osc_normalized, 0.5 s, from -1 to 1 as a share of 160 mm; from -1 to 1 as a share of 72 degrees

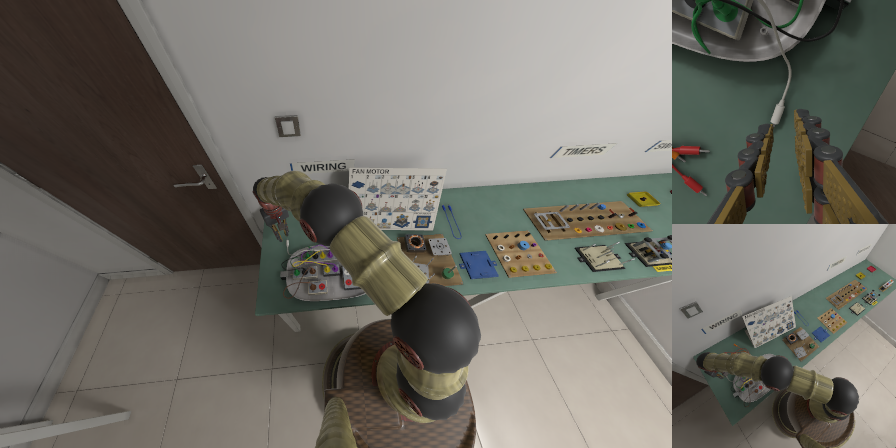R 554 408 107, 0 1 -100, -49 87 1, 20. Base. Camera 49 195 933, 55 -2 -83, -3 -100 0

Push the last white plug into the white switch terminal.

[-0.028, -0.031, -0.410, -0.001, 0.002, -0.239, 0.69, 0.000, 0.000, 0.000]
